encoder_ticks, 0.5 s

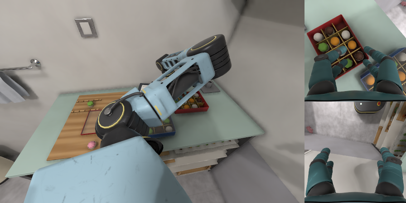R joints 112 47 -97 96 -74 97 140, 484 -205 244, 0 0 -100, 0 100 0, 112, tips 19 -66 131, 19 66 131, -19 66 131, -19 -66 131. L joints 112 8 114 96 90 89 124, 419 489 116, 39 -39 -84, -72 -69 -1, 38, tips 19 27 131, 19 -27 131, -19 -27 131, -19 28 132. Torso joints 676. Base. Head 70 44. Camera 83 77 560, 25 67 -70, 94 -35 0
3321,2578,945,3140,1205,3156,3636,112,19,-66,131,19,66,131,-19,66,131,-19,-66,131,3321,2140,3348,3140,3071,3059,3461,38,19,27,131,19,-27,131,-19,-27,131,-19,28,132,676,0,0,2048,2840,2551

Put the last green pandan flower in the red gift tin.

3321,2577,945,3139,1204,3156,3636,112,19,-66,131,19,66,131,-19,66,131,-19,-66,131,3367,2308,3195,3300,3051,3101,3355,38,19,27,131,19,-28,131,-19,-27,131,-19,28,131,676,0,0,2048,2838,2551
